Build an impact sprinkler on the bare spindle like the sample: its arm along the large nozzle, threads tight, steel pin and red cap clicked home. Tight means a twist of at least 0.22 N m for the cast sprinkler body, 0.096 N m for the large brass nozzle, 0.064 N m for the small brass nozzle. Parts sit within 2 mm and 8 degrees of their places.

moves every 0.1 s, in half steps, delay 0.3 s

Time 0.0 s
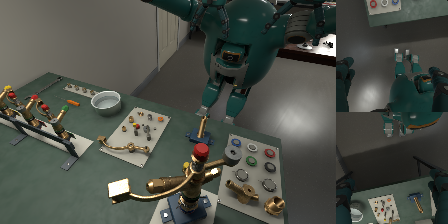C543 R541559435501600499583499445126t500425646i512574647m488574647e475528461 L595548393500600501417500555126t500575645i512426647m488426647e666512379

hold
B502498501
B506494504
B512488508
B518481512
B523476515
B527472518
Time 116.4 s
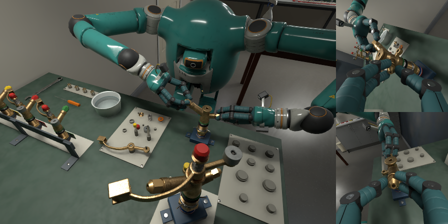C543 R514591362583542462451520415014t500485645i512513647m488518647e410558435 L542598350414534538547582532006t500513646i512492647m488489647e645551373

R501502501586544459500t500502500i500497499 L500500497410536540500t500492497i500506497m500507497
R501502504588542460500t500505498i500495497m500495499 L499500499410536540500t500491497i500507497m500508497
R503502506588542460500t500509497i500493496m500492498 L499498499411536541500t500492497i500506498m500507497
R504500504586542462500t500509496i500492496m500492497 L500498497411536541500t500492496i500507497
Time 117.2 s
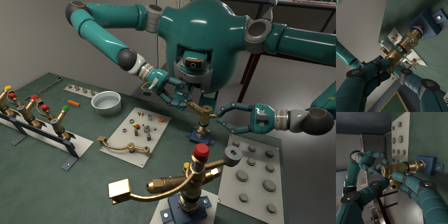C543 R513591361582542462464591521008t500487645i512508647m488517646e413546433 L542599349414534539487559420003t500510646i512491647m488491647e646556373

R507494507585542460500 L501498501410536540500
R507492507585542460500 L501498501411536541500
R510492507585542460500 L501498501411536541500
R508490506586542459500 L501498501411536541500
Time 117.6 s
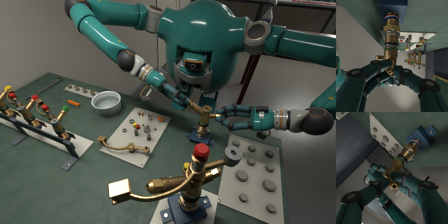C543 R513592361582542461506562578007t500487645i512505646m488517646e414541432 L541598349414534539456491411002t500510645i512492646m488491647e646558374

R510490504585542457500 L501500501411536541500
R508488503583542459500 L501500501411536541500
R510488501585542460500t500510496i500498499m500493498 L501500501410534543500
R508488500585542460500 L501500501411534541500e501518504
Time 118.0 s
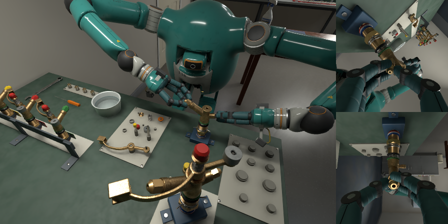C543 R513593362582543462547488587007t500487645i512504646m488516646e417535432 L541598349415534539451422461002t500510645i512492646m488491647e647563374

R507488499585542457500i500501500 L503502500411536541500
R508488497585544457500 L503502500410536540500t500492497i500506498m500507497
R506490497585544460500i500497498 L503502500411536541500t500491496i500507497m500509496e501528504
R506490494585544460500 L503502500411536541500t500489496m500508497
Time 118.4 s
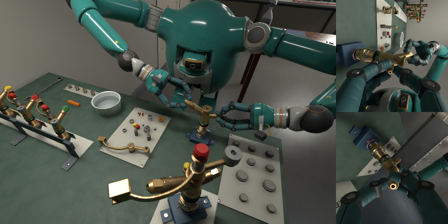C543 R513593363582544462557429541006t500485646i512503645m488515646e420530431 L541597350414534539477408531002t500510645i512492646m488491647e648567375

R506490494583542459500 L503502500411536541500t500491496i500506497m500507497
R504492496583544459500e528466491 L503504500411536541500t500490496m500508497e500536506
R504494496579540463500e531466491 L503504500418534537500t500489495i500507497e494550506
R503494494549524476500t500511496i500499500m500494498 L501502499449520523500
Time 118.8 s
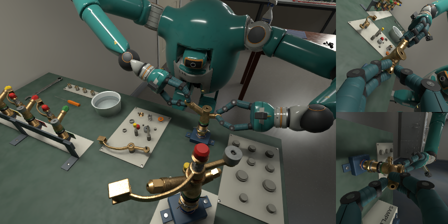C543 R514593363582543462534410471006t500485645i512502644m488514646e423525429 L542598350414534538516447583002t500511646i512492646m488491647e649574377

R503496494518510490500 L501502499480508509500
R501496496
hold
Rt500508497m500495499 Lt500492497i500505498m500506498
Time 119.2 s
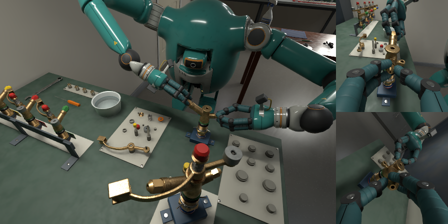C543 R514592363582543463505429429006t500485645i512502644m488515646e427520428 L542598351414534539539495592002t500511646i512492646m488491647e648581377

Rt500503499i500499500m500498500 L503500497t500497499i500502499m500502499e499510501
R500496497t500499500i500501500m500501500 Lt500501500i500499500m500499500e497516503
R500496497496498501500t500498500i500503500m500502500 L503500497504498499500t500502500i500498500m500498500
R500498497492496503500t500497499i500505500m500504499 L503500497508496497500t500503500i500497500m500497500e499508501
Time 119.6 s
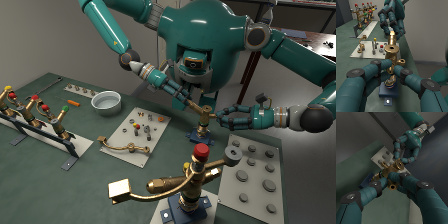C543 R514592363582543462503431428006t500485645i512502644m488515646e427520428 L542598351414534539540497592002t500511646i512492646m488491647e648581377

R500500497482490507500t500497500i500506501m500505500 L501500499517494491500t500504500i500496500m500496500
R500500497470484513500t500492500i500520502m500508501 L499500501530488487500t500510499i500489500m500490500
R500500497446474526500t500491500i500524502m500505501 L497500500557478474500t500507500i500488500
R501500499422462535500t500492499 L497498500581468465500i500492500
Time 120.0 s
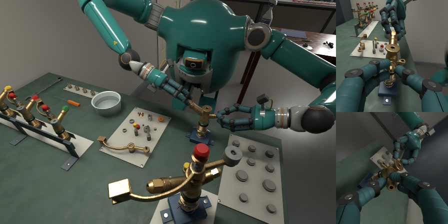C543 R514592363582542462506428431012t500481646i512504644m488517646e427520429 L542598350414534538538493592008t500514646i512489646m488489647e647584378

R500500500411456541500t500499500i500507501 L497496500590462457500t500501500i500497500
R500502500410454543500t500502500i500499501 L497498500593462457500
R500500500410454543500t500503500 L499498499593462457500i500501500e501458493
R499500499411454541500t500502500 L500500497593462457500
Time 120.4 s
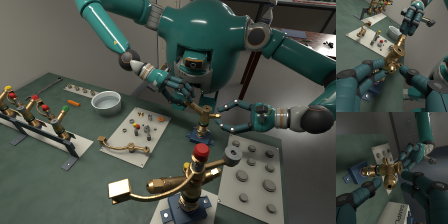C543 R514592362582542462539409483035t500472645i512526646m488523647e422526430 L542598350414534539510438578026t500522646i512479647m488480647e648577377

R499500499411454541500 L500498497593462457500
R500498500410454540500 L499498499593462457500
R500500500410454540500 L499500499593462457500
R500500500411454541500 L499502499593462457500e496474496
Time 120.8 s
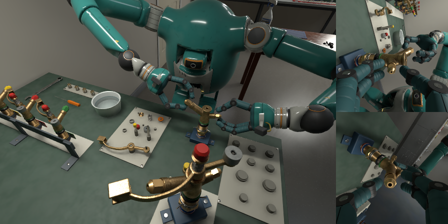C543 R514592362582543462557433547031t500475645i512523647m488523647e419531431 L541598350414534539474407525025t500522646i512479646m488479647e648571376

R500498500410456543500 L500502497593462457500
R500498500410456543500 L500502497593462457500
R500502500411454541500 L500504500593462457500
R500498500411454541500 L500500500593462457500
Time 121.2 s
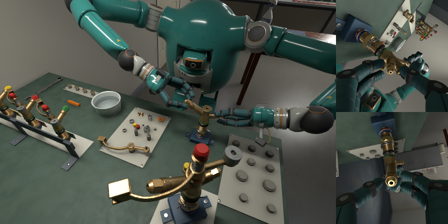C543 R514591362582542462542499591030t500476645i512523647m488523647e417536432 L541598349414534538450428452025t500522646i512479646m488479647e648565375

R501500501411454541500e492520503 L501502501593462457500
R501500501411454541500 L501502501593462457500e497480497
R500502503411454541500 L501502501593462457500
R499498501408454541500e492522506 L500498500595462459500
